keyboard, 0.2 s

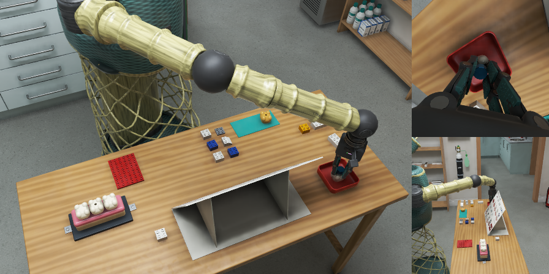R 478 1143 808, -1 100 0, -90 0 44, 22. Base. Camera 1204, 1 77 64, 100 -1 0

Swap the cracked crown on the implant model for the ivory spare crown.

> r15 x10
